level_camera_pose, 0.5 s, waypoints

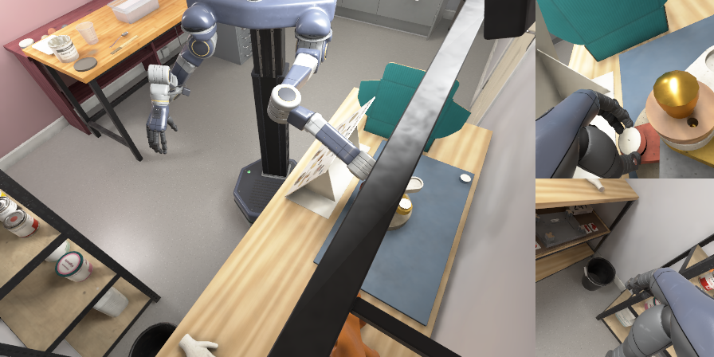R -426 821 806, 0 100 0, -22 0 -98, 96, tips 15 -12 123, 21 106 124, 4 106 125, -13 107 122, -28 104 102. L 313 902 631, 14 99 -9, -31 -4 -95, 32, tips 15 -23 125, 24 -70 125, 6 -69 125, -10 -43 56, -22 -41 51. Base. Camera 1021, -5 80 59, 100 6 0
R393705451500600500478500402096t500500500i500500500m500500500r500500500l500500500 L578725408514599491469496405032t500500500i500500500m500500500r500500500l500500500 B500500500

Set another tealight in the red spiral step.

L578726408510599492469496405017t500491499i499505499m500504499r499500500
